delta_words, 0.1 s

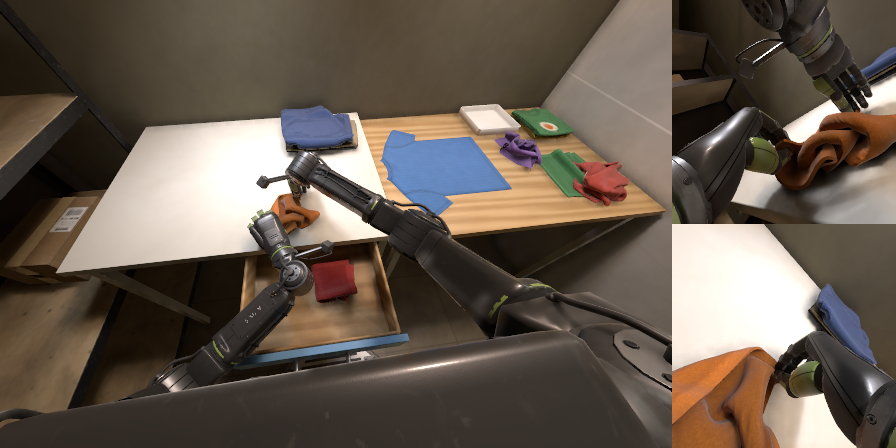R -128 552 507, -1 100 3, -37 -3 93, 0, tips 17 44 122, 22 58 126, 4 56 125, -12 52 122, -27 54 109. L -192 530 374, -40 66 63, 38 75 -55, 0, tips 16 -43 122, 21 -57 125, 5 -55 124, -12 -53 122, -28 -55 110. Base. Head -8 55. Camera 1374, 0 82 57, 100 0 0

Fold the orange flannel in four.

R right 4 up 9 cw 1t501522489i498482493m500492496r500499500l500500500 L left 4 up 5 away 1 tipnear 1 cw 2 tipright 1t502478489i499513495m499504498r500500500 B500500500
